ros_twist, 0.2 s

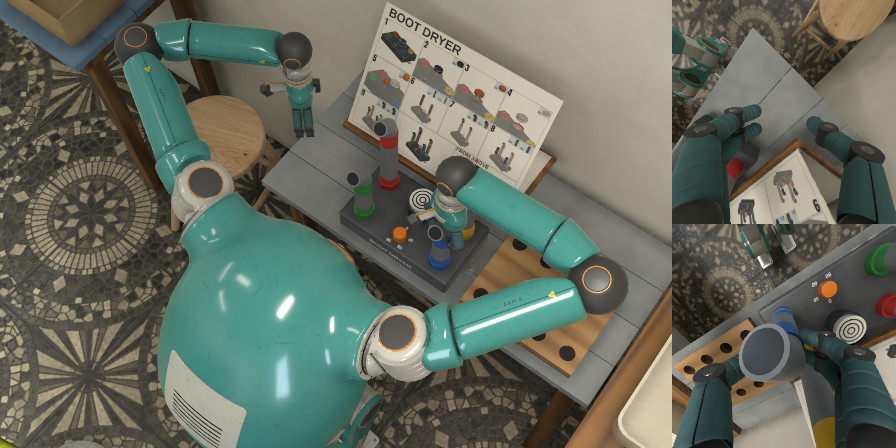R 352 -127 190, -1 3 -100, 45 89 3, 27, tips 0 -22 144, 12 24 145, -12 21 145. L 410 288 152, 0 -1 -100, 76 65 -1, 50, tips 0 34 145, 12 -33 146, -12 -33 147. Base. Camera -291 -485 1701, 31 32 -89, 63 -77 -6

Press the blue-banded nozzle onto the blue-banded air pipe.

right_twist: {linear: {x: 0.000, y: -0.001, z: 0.041}, angular: {x: 0.00, y: 0.00, z: 0.00}}
right_gripper: {position: 0.012}
right_thumb: {thumb_x: 0.000, thumb_y: 0.000, thumb_z: 0.000}
right_index: {index_x: 0.000, index_y: 0.000, index_z: 0.000}
right_middle: {middle_x: 0.000, middle_y: 0.000, middle_z: 0.000}
left_twist: {linear: {x: 0.000, y: 0.000, z: 0.000}, angular: {x: 0.00, y: 0.00, z: 0.00}}
left_gripper: {position: 0.050}
left_thumb: {thumb_x: 0.000, thumb_y: 0.000, thumb_z: 0.000}
left_index: {index_x: 0.000, index_y: 0.000, index_z: 0.000}
left_middle: {middle_x: 0.000, middle_y: 0.000, middle_z: 0.000}
cmd_vel: {linear: {x: 0.000, y: 0.000}, angular: {z: 0.00}}
